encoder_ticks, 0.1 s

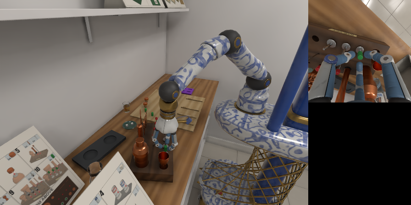R joints -58 47 12 75 -10 58 -34, 306 514 112, 1 2 -100, -25 97 2, 26, tips 0 -21 147, 18 11 147, -18 10 147. Torso joints 531. Base. Camera 44 969 616, 50 -71 -49, -82 -57 -1
1392,2577,2179,2901,1932,2709,1662,26,0,-21,147,18,11,147,-18,10,147,531,0,0,2048

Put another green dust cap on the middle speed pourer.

1411,2525,2182,2918,1937,2747,1651,27,0,-22,147,18,11,147,-19,11,147,531,0,0,2048
